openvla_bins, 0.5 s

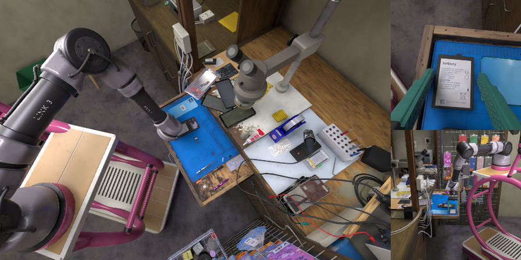R -172 -62 969, -26 -23 94, 85 -51 11, 66. Camera 876, -10 -37 -93

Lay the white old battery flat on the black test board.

128 128 128 129 129 127 152
